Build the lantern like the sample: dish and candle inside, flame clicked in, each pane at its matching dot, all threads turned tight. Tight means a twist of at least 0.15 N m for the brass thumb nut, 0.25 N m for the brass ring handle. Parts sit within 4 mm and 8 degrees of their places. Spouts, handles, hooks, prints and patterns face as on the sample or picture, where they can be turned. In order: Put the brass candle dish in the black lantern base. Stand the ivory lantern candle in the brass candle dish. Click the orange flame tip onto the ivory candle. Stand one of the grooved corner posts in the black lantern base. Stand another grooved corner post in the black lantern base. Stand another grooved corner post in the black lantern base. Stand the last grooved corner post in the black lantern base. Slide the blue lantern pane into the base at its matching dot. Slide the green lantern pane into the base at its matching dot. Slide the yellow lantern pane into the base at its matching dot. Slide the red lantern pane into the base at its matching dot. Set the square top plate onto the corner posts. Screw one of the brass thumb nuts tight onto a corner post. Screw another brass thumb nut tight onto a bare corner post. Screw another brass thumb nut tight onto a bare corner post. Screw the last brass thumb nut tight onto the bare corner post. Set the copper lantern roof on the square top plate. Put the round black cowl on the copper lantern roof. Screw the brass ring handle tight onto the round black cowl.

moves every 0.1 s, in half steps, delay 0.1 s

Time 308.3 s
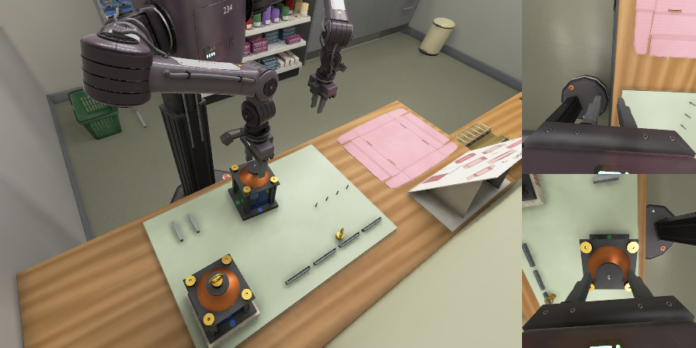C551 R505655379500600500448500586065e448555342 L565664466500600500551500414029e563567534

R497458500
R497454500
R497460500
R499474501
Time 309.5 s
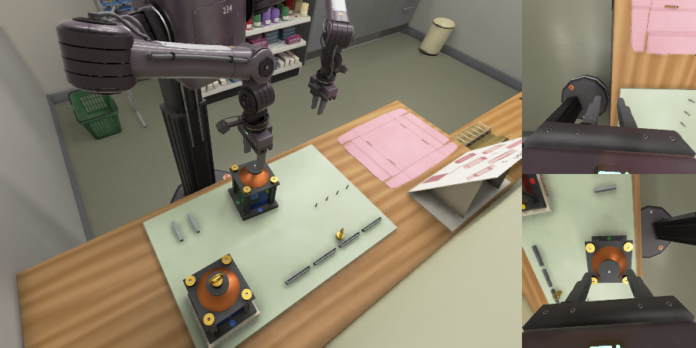C551 R502645378500600500451500587065e441551342 L565664462500600500548500412029e565567530

B500500447
B500500440
B500500434
B500500429
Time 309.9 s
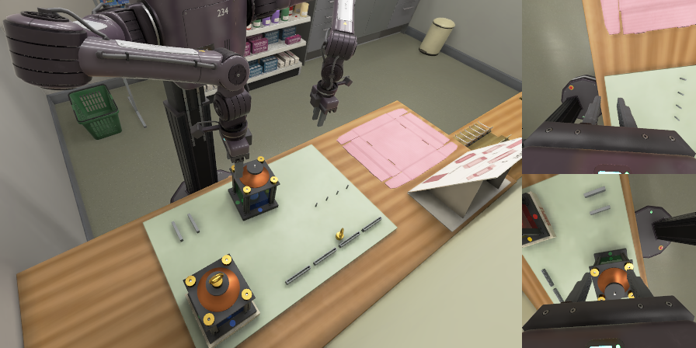C551 R487645370500600500466500594065e422551345 L563664443500600500533500406029e574567510

B500500426
B500500424
B500500425
B500500427
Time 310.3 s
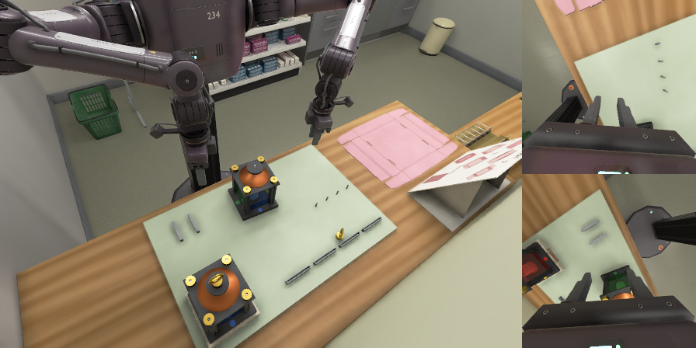C551 R465645364500600500488500599065e396551354 L555664418500600500511500401029e582567481

B500500431
B500500436
B500500444
B500500453
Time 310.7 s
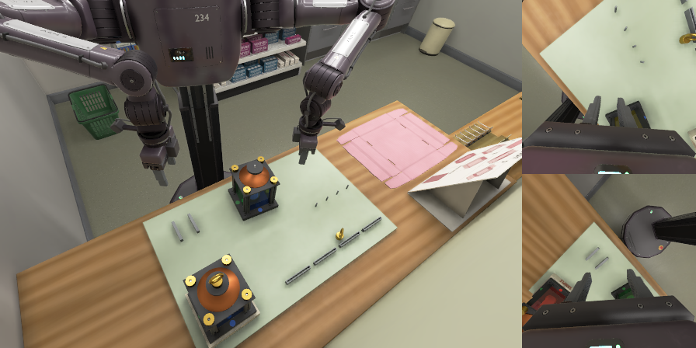C551 R442645363500600500510500600065e373551369 L542664396500600500489500401029e582567452

B500500462
B500500472
B500500483
B500500493
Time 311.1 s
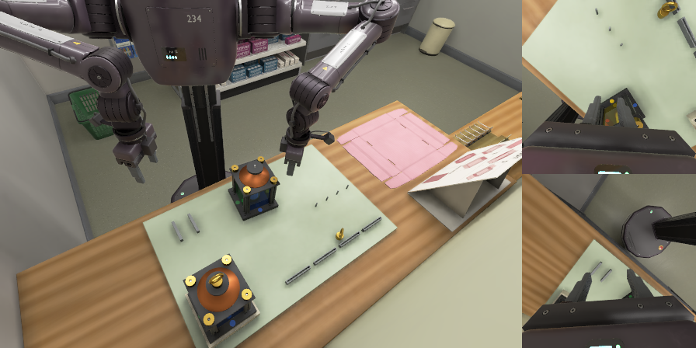C551 R430645364500600500522500598065e362551379 L533664385500600500477500403029e579567435

hold
hold
hold
hold
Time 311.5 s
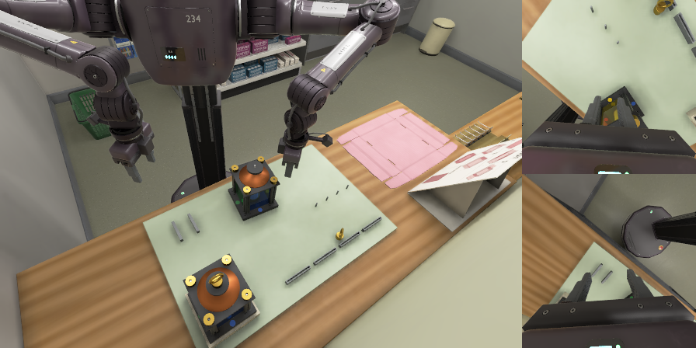C551 R429645365500600500523500597065e361551380 L532664384500600500476500403029e579567434

L500498500500498500518
L511502489500486500500
L527506476500470500500
L549512456500448500500
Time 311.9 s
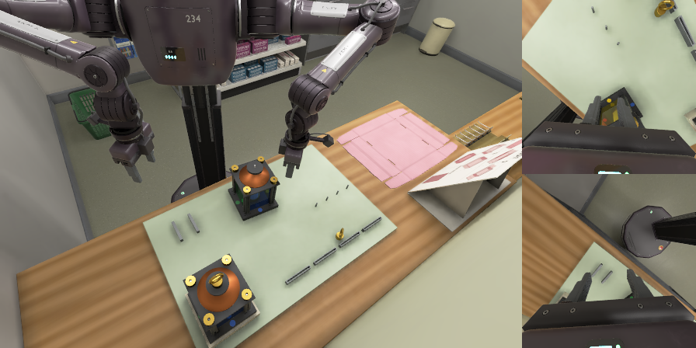C551 R429645365500600500523500597065e361551380 L533665383500600500481500402029e579568434

L569516439499430499500e497516483
L576520432500422500500e494510475
L579520429500418500500
L579518426499416499500
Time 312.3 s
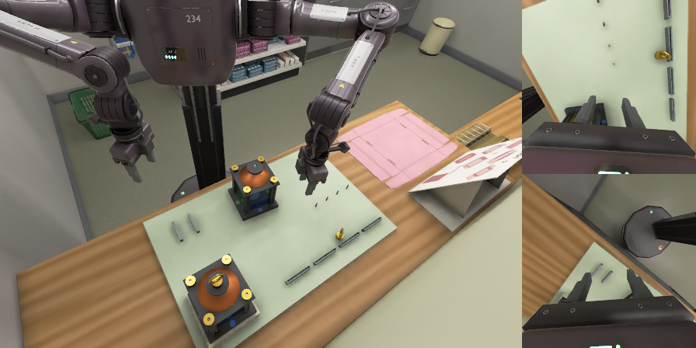C551 R429645365500600500523500597065e361551380 L548669370500600500530500404047e578570431

L580518427499416499500
L580520427499416499500
L576522432499418499500
L560532444499436499500
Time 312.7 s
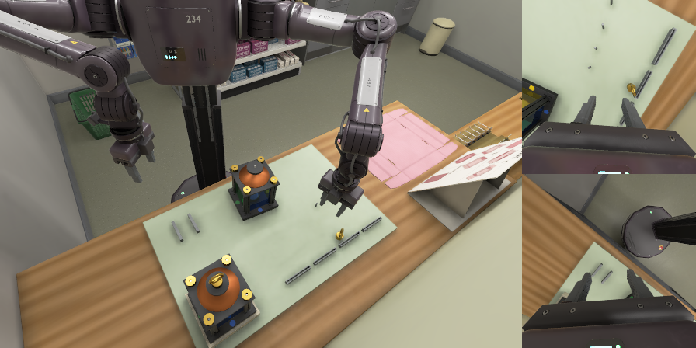C551 R429645365500600500523500597065e361551380 L566673353500600501582500443047e574572420

L541540462499458499500
L518536482499478499500
L503524497
L499510504
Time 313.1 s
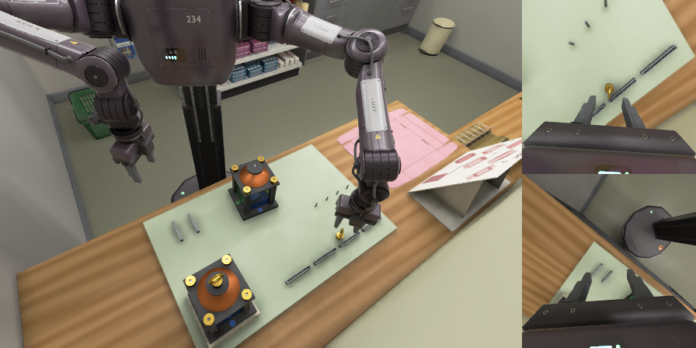C551 R429645364500600500523500597065e361551380 L576682344500600500597500475047e568578410

hold
hold
L497498503
L497500503500502500500
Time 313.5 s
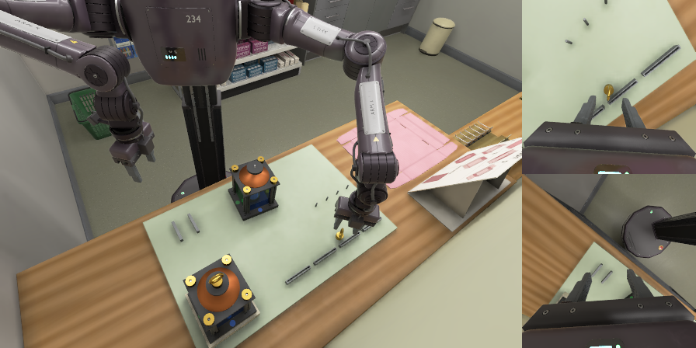C551 R429645365500600500523500597065e361551380 L576683344500600500597500475047e568579410

L497510506500510500500
L497522509500518500500
L499536507500514500500
L497544503
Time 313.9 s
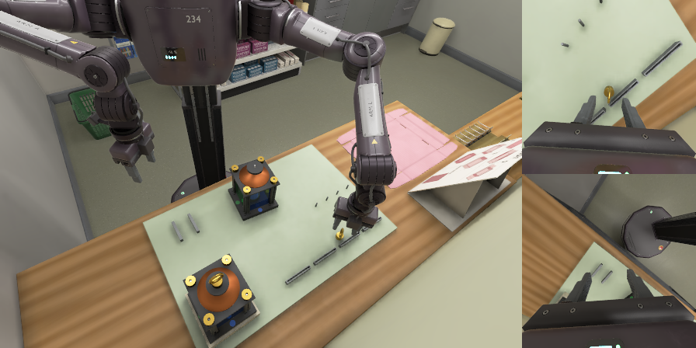C551 R429645365500600500523500597065e361551380 L576686345500600500595500468047e568580410

L497536503
L499520501
L499506501
hold
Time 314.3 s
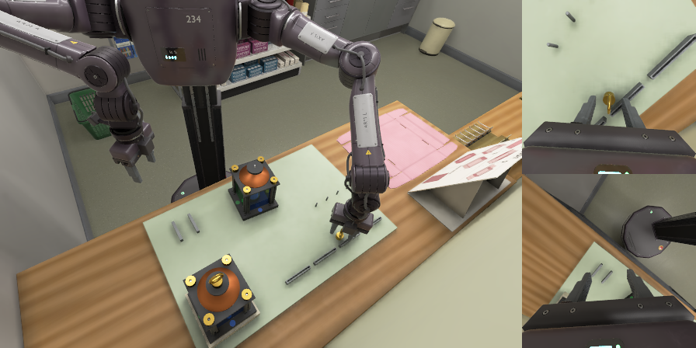C551 R429645364500600500523500597065e361551380 L576694345500600500594500466047e566584408

hold
L497498503500500500460
L497498503500500500460
L497498503500500500460
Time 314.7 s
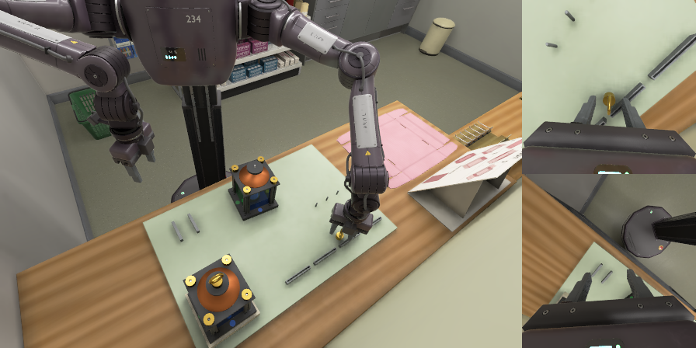C551 R429645365500600500523500597065e361551380 L576695345500600500594500466047e566584408

L499496501500500500460
L499496501500500500470
hold
L497498503
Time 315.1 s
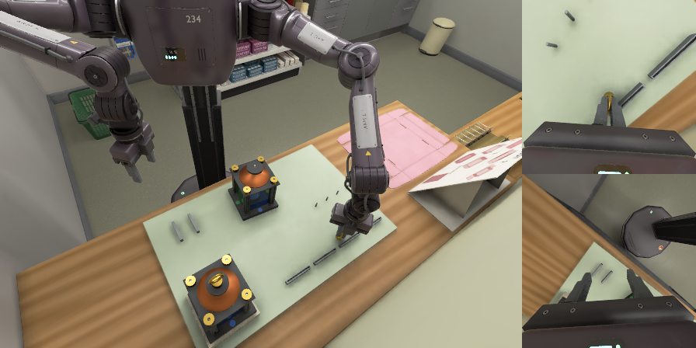C551 R429645365500600500523500597065e361551380 L576694345500600500594501466005e566584408

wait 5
L499498504
hold
hold
L496476504
L492452506499498499500
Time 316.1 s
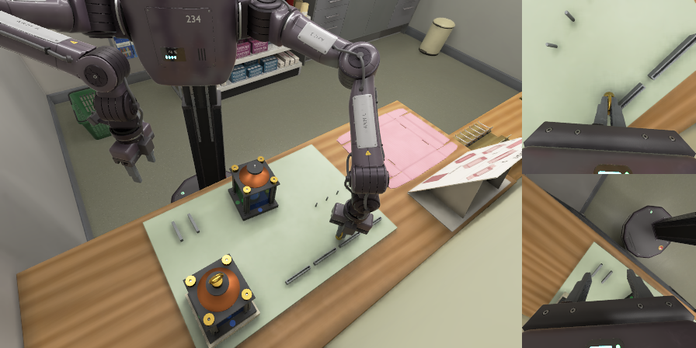C551 R429645365500600500523500597065e361551380 L576694345500600500594501466005e566584408

L473430513499492499500
Re503504497 L453416524500484500500e520456528
L432420534501478501500
L417434542503472500500
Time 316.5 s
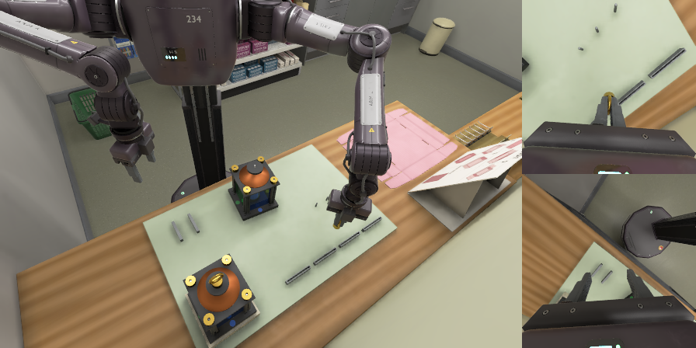C551 R429645365500600500523500597065e360551380 L569678348500600499597500475005e571576414

L411442544501470499500
L410444543500470500500
L410444543501470501500
L410444543501470501500e499476501
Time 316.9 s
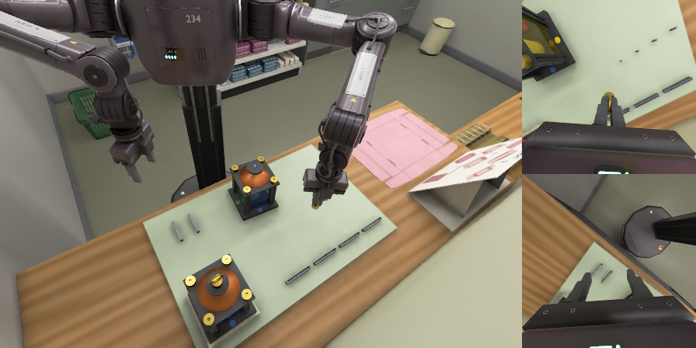C551 R429645365500600500523500597065e360551380 L549666358500600500600500497005e575572422

L407444543501468501500e493462493
L406444544501468501500e486458483
L408444544501470499500e483450480
L408444544500470500500e476446476
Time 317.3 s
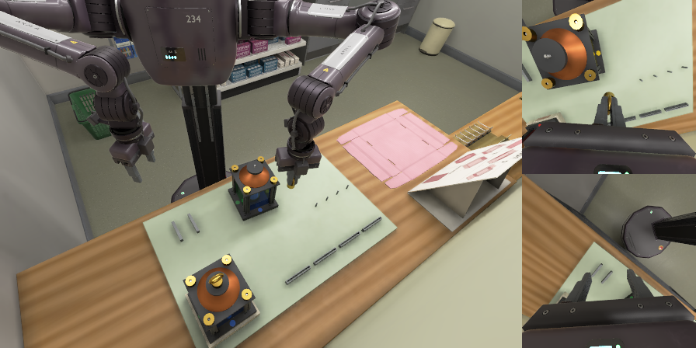C551 R429645365500600500523500597065e360551380 L529653367500600500598500521005e574565423

L408444544501470501500e473450473
L413448543501470501500e466444472
L424472537501474501500e466456469
L439496530501480501500
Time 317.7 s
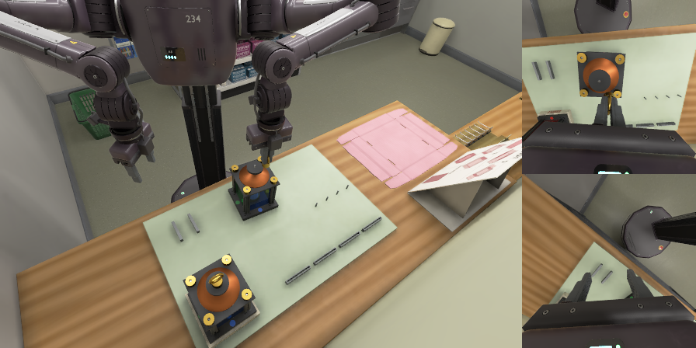C551 R429645365500600500523500597065e361551380 L511642376501600499591500542005e569553418

L466512517501488501500
L489518506
L499516501
L501512501
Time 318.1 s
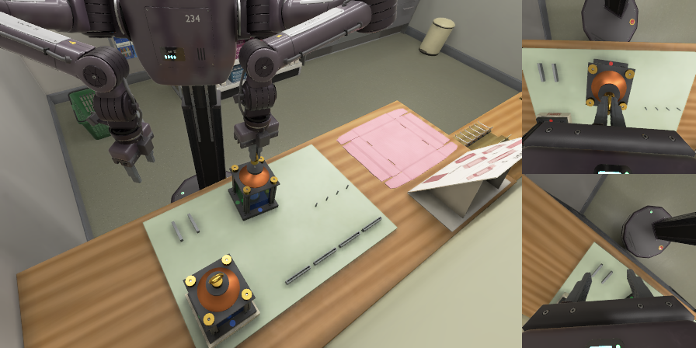C551 R429645364500600500523500597065e361551380 L504645379500600501587500549005e565551413

L500506503
hold
hold
hold
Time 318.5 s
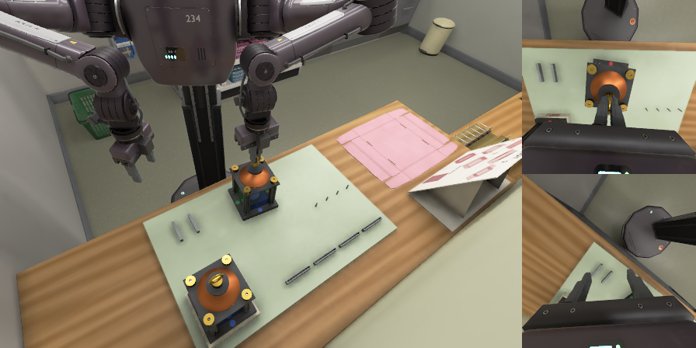C551 R429645365500600500523500597065e361551380 L504646379500600500587500549005e565552413

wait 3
L501500501
hold
L499498501
hold
hold
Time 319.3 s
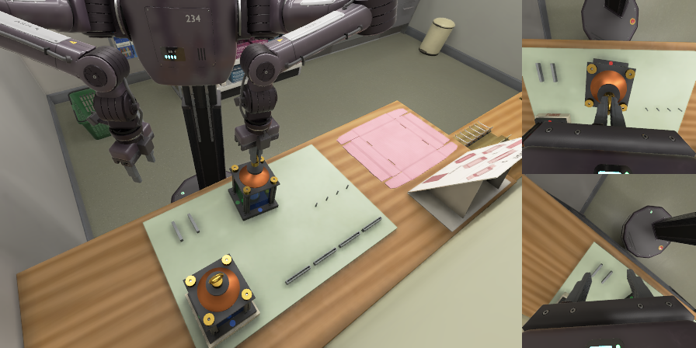C551 R429645365500600500523500597065e361551380 L505646379500600500587500549005e565552413

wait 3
L499500501
L500504500499500499500
L500508500
L499508501
L499508501
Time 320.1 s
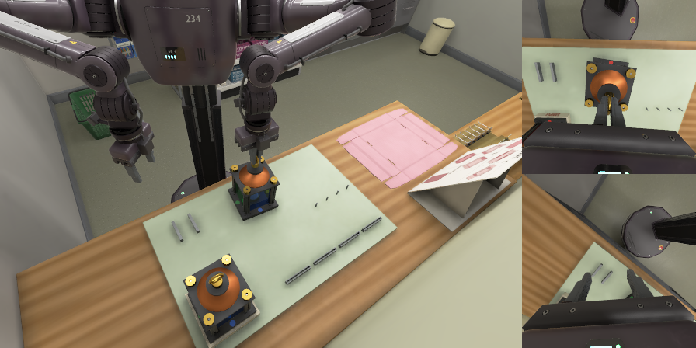C551 R429645365500600500523500597065e361551380 L505648379500600500587500549005e565553412

L499508504
L499504504
L500498503
hold
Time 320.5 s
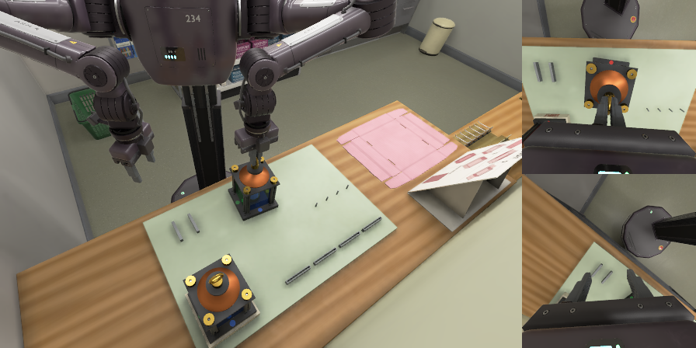C551 R429645365500600500523500597065e361551380 L505649379500600500587500549005e565553412

hold
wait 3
L499498501500546500500
L499498501500592500500
L499498501500606500500e496490499
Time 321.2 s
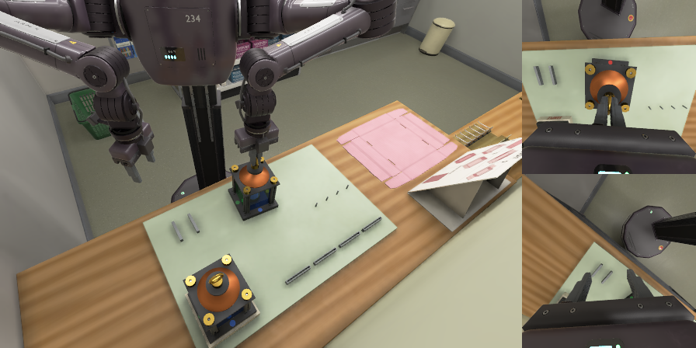C551 R429645365500600500523500597065e361551380 L505649379500600500594500535005e565553412

L499498501500608500500
L500498503500608500500e493488499
L500498503500608500500
L500498503500608500500
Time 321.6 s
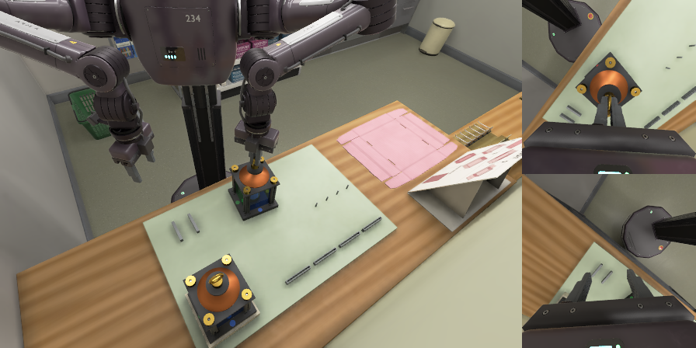C551 R429645365500600500523500597065e361551380 L504649379500600499589500455005e564551412

L500498503500608500500e490484499
L500498503500608500500
L500498503500608500500
L500498503500608500500e500504497
